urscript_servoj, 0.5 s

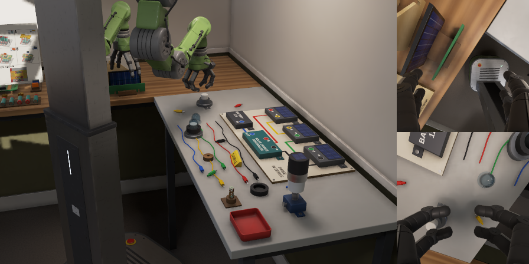R joints -25 -21 61 67 131 133 -20, 426 -35 113, 1 1 -100, -100 7 -1, 34, tips 18 -25 131, 18 25 131, -18 25 131, -18 -24 131. L joints 27 -37 54 98 66 -155 128, 325 325 138, 0 0 -100, 0 -100 0, 126, tips 18 74 147, 18 -74 147, -18 -74 147, -18 74 147. Torso joints 839. Base. Camera -890 -1333 807, 64 63 -43, 70 -71 0
servoj([-0.4370, -0.3745, 1.0720, 1.1607, 2.2838, 2.3293, -0.3541]) # right
rq_move(187) # right
set_thumb([0.018, -0.025, 0.131]) # right
set_index([0.018, 0.025, 0.131]) # right
set_middle([-0.018, 0.025, 0.131]) # right
set_ring([-0.018, -0.024, 0.131]) # right
servoj([0.4794, -0.6454, 0.9500, 1.7082, 1.1517, -2.7027, 2.2425]) # left
rq_move(0) # left
set_thumb([0.018, 0.074, 0.147]) # left
set_index([0.018, -0.074, 0.147]) # left
set_middle([-0.018, -0.074, 0.147]) # left
set_ring([-0.018, 0.074, 0.147]) # left
set_torso([0.839])
set_base([0.000, 0.000, 0.0000])

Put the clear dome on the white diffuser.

servoj([-0.4012, -0.6094, 0.9793, 1.3894, 2.3700, 2.1873, -0.2430]) # right
set_thumb([0.018, -0.026, 0.131]) # right
set_ring([-0.018, -0.025, 0.131]) # right
servoj([0.4772, -0.6399, 0.9422, 1.7098, 1.1480, -2.6995, 2.2415]) # left
set_base([0.000, 0.000, 0.0002])
